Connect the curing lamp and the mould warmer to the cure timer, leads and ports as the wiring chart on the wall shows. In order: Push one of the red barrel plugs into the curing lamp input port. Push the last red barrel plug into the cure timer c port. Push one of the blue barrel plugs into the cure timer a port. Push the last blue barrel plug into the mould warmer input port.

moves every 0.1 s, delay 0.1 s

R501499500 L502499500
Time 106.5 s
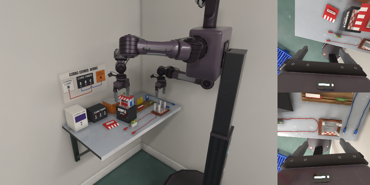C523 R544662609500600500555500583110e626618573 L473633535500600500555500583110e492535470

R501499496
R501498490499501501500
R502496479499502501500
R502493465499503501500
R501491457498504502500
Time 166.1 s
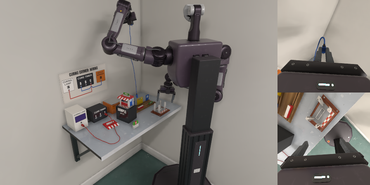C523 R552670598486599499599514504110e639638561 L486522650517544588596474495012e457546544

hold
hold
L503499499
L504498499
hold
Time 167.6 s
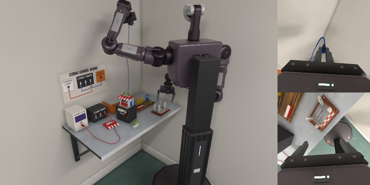C523 R552670597487599499599514504110e639638561 L486522650517544588596474495012e457546544

hold
hold
hold
hold
hold
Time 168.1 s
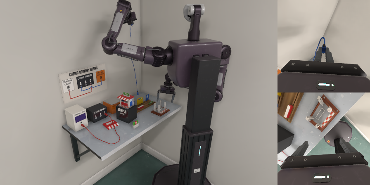C523 R552670597487599499599514504110e639638561 L486522650517544588596474495012e457546544

hold
hold
hold
hold
hold
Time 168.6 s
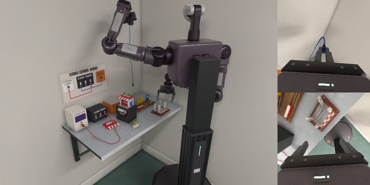C523 R552670597487599499599514504110e639638561 L486522650517544588596474495012e457546544

hold
hold
hold
hold
hold
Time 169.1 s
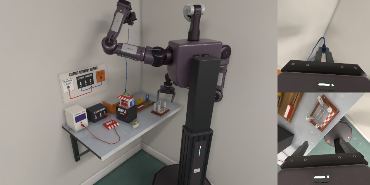C523 R552670597487599499599514504110e639638561 L486522650517544588596474495012e457546544

hold
hold
hold
hold
hold
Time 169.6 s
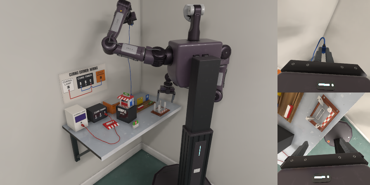C523 R552670597487599499599514504110e639638561 L486522650517544588596474495012e457546544

hold
hold
hold
hold
hold
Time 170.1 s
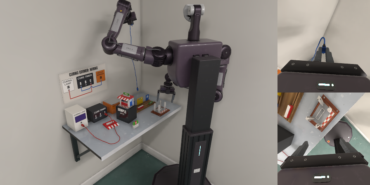C523 R552670597487599499599514504110e639638561 L486522650517544588596474495012e457546544

hold
hold
hold
hold
hold
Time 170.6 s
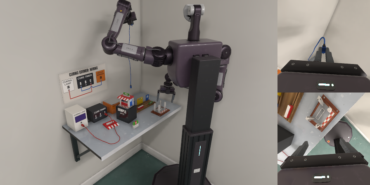C523 R552670597487599499599514504110e639638561 L486522650517544588596474495012e457546544

hold
hold
hold
hold
hold
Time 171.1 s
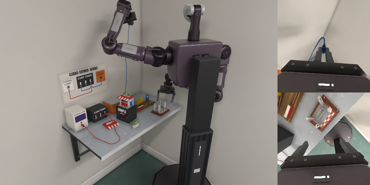C523 R552670597487599499599514504110e639638561 L486522650517544588596474495012e457546544

hold
hold
hold
hold
hold
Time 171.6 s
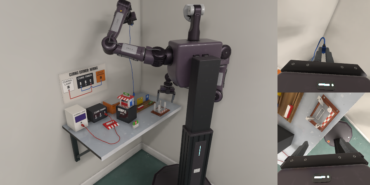C523 R552670597487599499599514504110e639638561 L486522650517544588596474495012e457546544

hold
hold
hold
hold
hold
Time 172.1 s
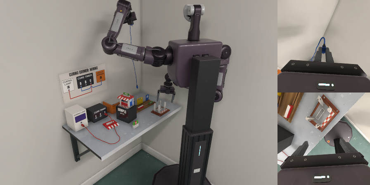C523 R552670597487599499599514504110e639638561 L486522650517544588596474495012e457546544

hold
hold
hold
hold
hold
